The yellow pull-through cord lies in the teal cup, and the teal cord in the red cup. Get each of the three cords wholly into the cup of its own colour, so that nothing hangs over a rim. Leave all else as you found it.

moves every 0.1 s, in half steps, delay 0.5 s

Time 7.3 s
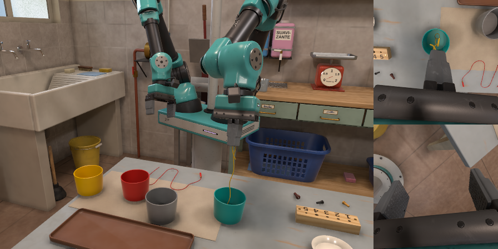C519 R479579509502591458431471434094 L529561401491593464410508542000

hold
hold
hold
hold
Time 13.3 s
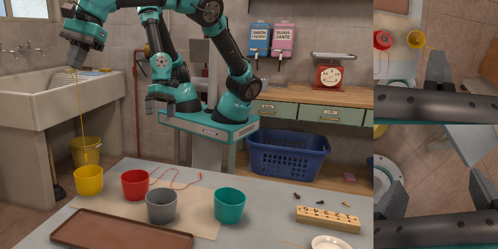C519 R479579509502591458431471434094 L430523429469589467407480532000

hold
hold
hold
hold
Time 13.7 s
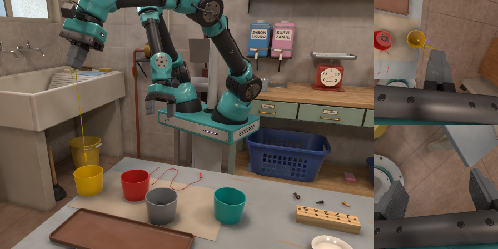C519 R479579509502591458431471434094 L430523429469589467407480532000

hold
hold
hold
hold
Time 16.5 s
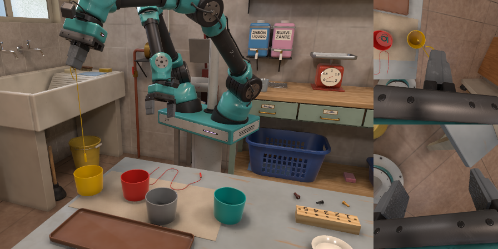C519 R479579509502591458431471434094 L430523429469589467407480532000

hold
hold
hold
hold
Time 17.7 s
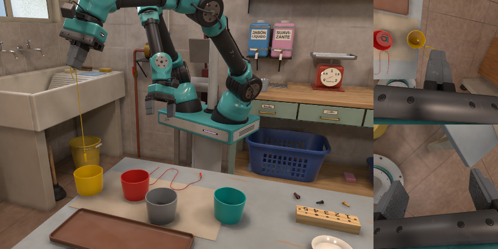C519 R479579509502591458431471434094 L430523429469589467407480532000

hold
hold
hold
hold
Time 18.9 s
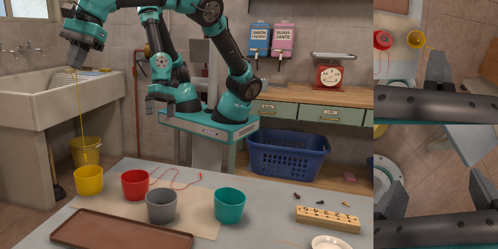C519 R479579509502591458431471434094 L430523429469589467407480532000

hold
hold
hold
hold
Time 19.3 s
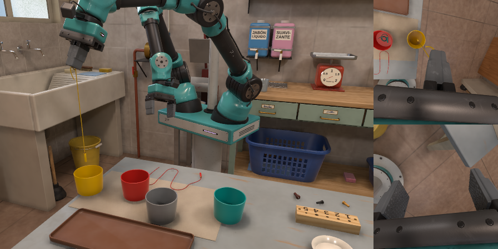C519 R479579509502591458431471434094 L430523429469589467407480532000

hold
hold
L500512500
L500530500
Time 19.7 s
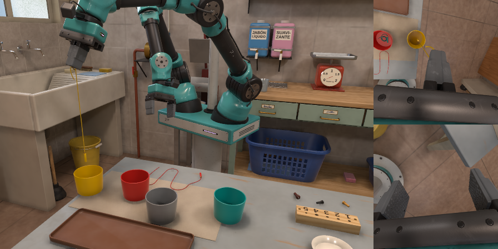C519 R479579509502591458431471434094 L430523429469589467407480532000

L500558500502498498500
L502578500
L500592498502500498500
L500596500
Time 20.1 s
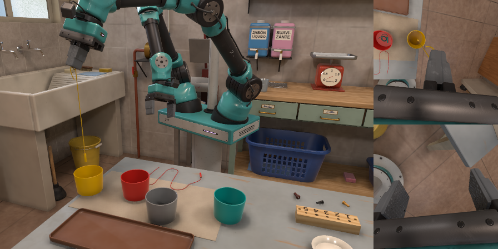C519 R479579509502591458431471434094 L430523429469589467407480532000

L500598500502500498500
L500596500502500498500
L500598498502500498500
L500598500502500498500
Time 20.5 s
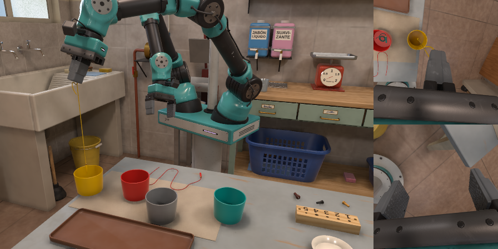C519 R479579509502591458431471434094 L430535429470590468407480531000

L500596500502500498500
L500596500504500498500
L500592498
L498588498502500498500
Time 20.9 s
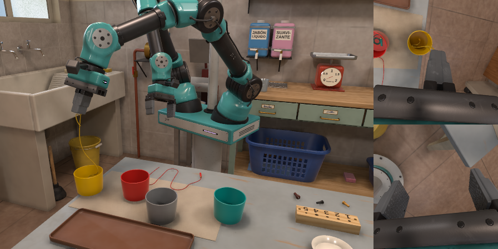C519 R479579509502591458431471434094 L430556429472591469407481531000

L498580498502500498500
L498572498
L500554498
L500538500
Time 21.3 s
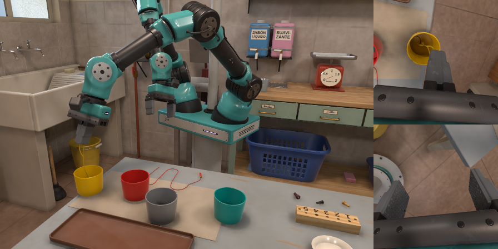C519 R479579509502591458431471434094 L430577429473592471406482530000

L500516500
hold
L500500500
hold
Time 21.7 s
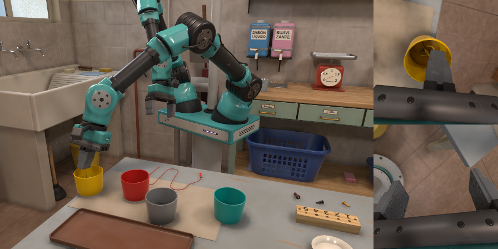C519 R479579509502591458431471434094 L430595428474593472406483530000

hold
hold
hold
hold
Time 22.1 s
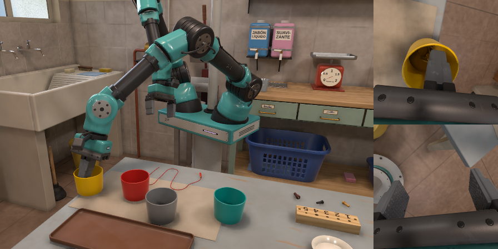C519 R479579509502591458431471434094 L430600428474593472406483530000

hold
hold
hold
hold
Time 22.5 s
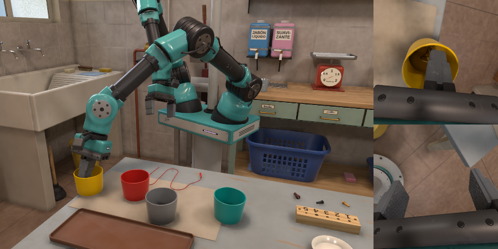C519 R479579509502591458431471434094 L430600428474593472406483530000

hold
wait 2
L500500500500500498514
hold
hold
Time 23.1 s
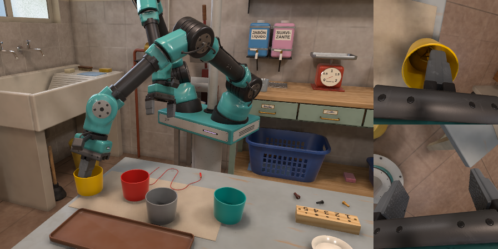C519 R479579509502591458431471434094 L430600428474593472406483530000

hold
hold
hold
hold
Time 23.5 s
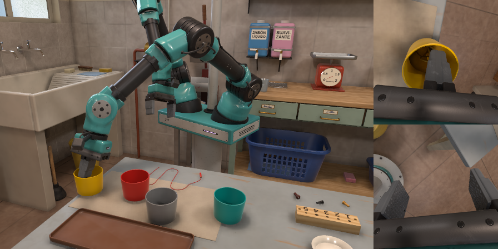C519 R479579509502591458431471434094 L430600428475593472406483530002

hold
hold
hold
L502488502
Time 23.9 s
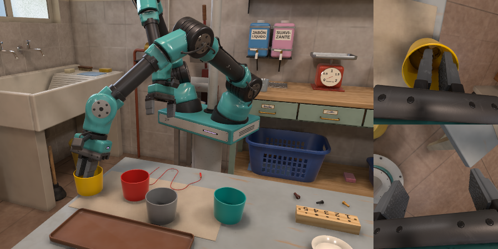C519 R479579509502591458431471434094 L430600428475593472406484530014

L504472502
L510450502502500500500
L520440500506500498503
L546450496512500494500
L572472491518502490503
L590492489524502488500
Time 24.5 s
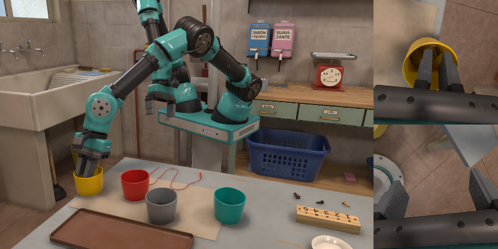C519 R479579509502591458431471434094 L430598429475593472406484530014

L596506491526502486500
L598512491526500484500
L588512491524500486500
L564510493518502490500
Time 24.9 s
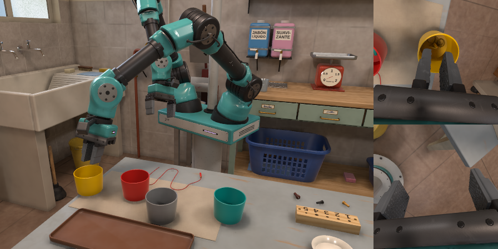C519 R479579509502591458431471434094 L437588428478595478406485529019

L542506496510502494503
L520502500504500496500
hold
hold
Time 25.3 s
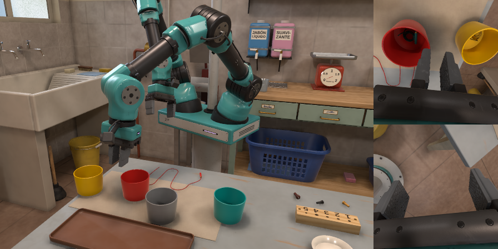C519 R479579509502591458431471434094 L457589426488599496404489527019

hold
hold
hold
L500510500
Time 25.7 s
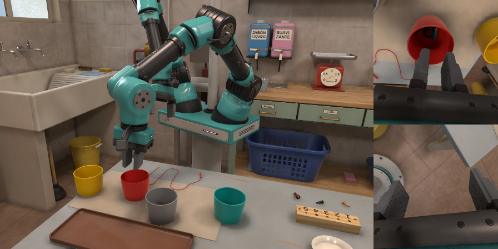C519 R479579509502591458431471434094 L465590425492600502404491528022

L502524500
L502542500
L502556500
L500566502
L498562502
L498548502
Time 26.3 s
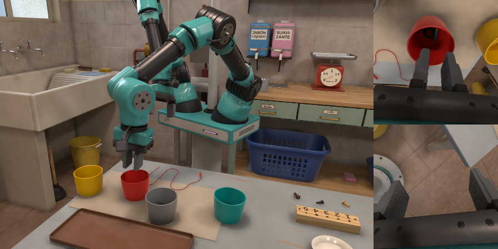C519 R479579509502591458431471434094 L465591425492600502404492527022

L498532500
L500518500
L500510498
L500506498
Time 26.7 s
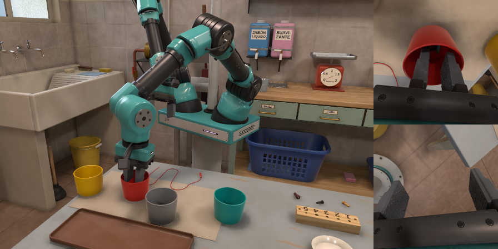C519 R479579509502591458431471434094 L465603425492600502404492528022

L500506500
L500504500
hold
L500502502500500500479
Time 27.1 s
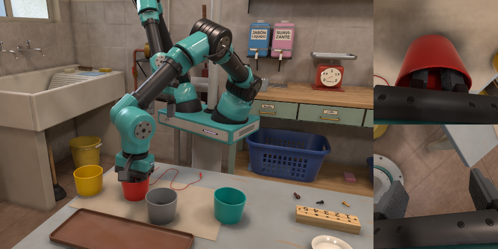C519 R479579509502591458431471434094 L465610425492600502404492528022

hold
hold
L500504500
hold
hold
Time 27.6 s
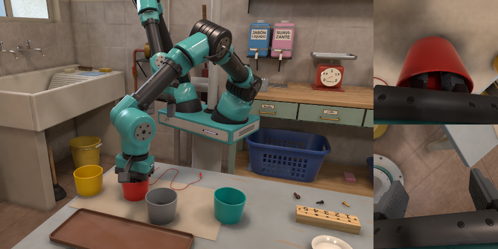C519 R479579509502591458431471434094 L465611425492600502404492528022

hold
hold
hold
hold
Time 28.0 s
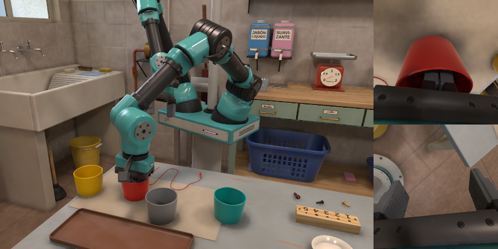C519 R479579509502591458431471434094 L465610425492600502404491528000

L500490500
L502474500
L504446500
L504426498498500502500
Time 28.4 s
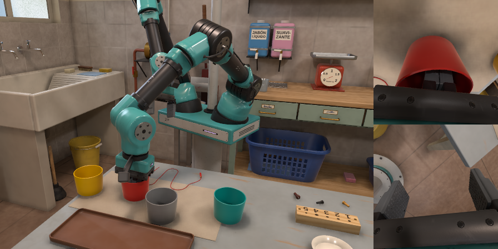C519 R479579509502591458431471434094 L465610425492600502404491528000

L504410498490500504500
L502404498482498508500
L500398500474498510500
L502398500470498512500
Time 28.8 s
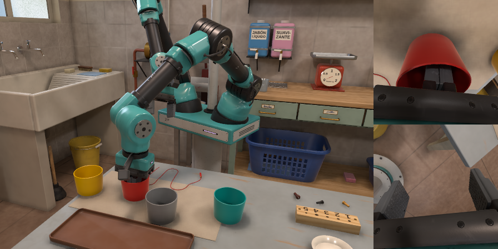C519 R479579509502591458431471434094 L465608425492600502404492528000

L500396500468500512500
L500396498472500512500
L500398498478498510500
L500398500484498506500
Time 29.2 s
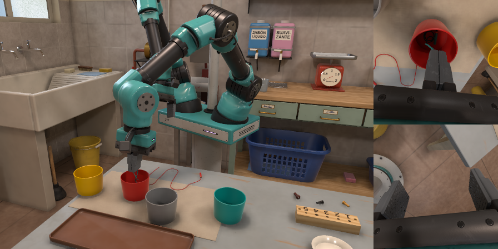C519 R479579509502591458431471434094 L466589425488599495404490528000

L500402500490500504500
L500410498
L500432500498500500500
L500460500
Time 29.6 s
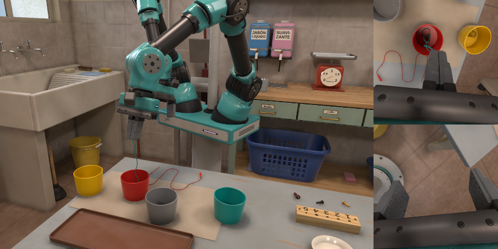C519 R479579509502591458431471434094 L466567425479594473405488530000

L500482500
hold
hold
hold
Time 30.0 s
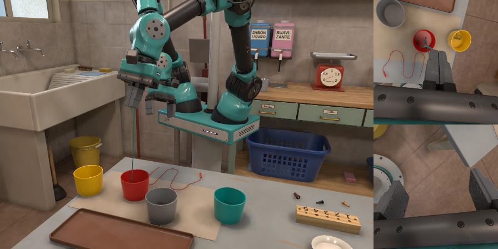C519 R479579509502591458431471434094 L466545424476591465406486530000

hold
hold
hold
hold
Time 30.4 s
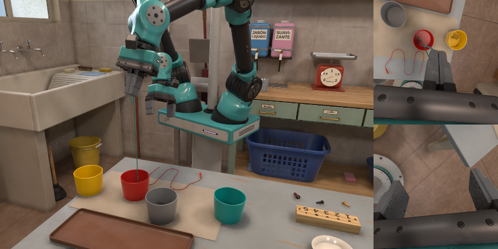C519 R479579509502591458431471434094 L466540425476591465405487530000

hold
hold
hold
hold
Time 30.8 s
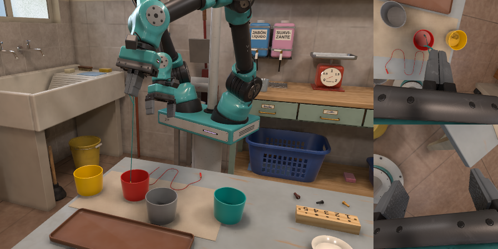C519 R479579509502591458431471434094 L466540425476591465405487530000

hold
hold
hold
hold
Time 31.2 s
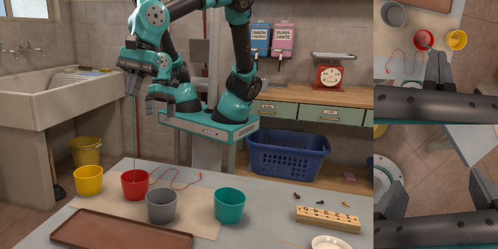C519 R479579509502591458431471434094 L466540425476591465405487530000

hold
hold
hold
hold
